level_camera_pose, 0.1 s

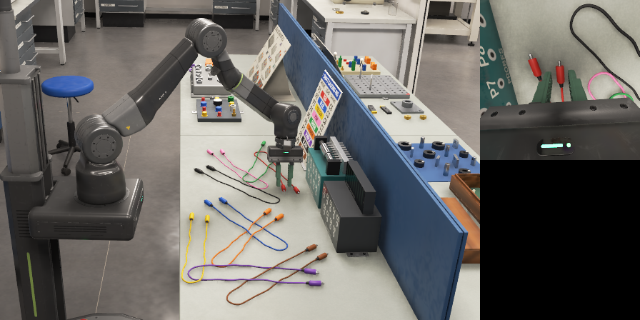R 176 900 1816, 1 98 -19, -100 0 -7, 26. Base. Camera 1786, 1 41 91, 100 -3 0
R544725704501598481400500493026 B500500500

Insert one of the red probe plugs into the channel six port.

R544728704502598481400500493026
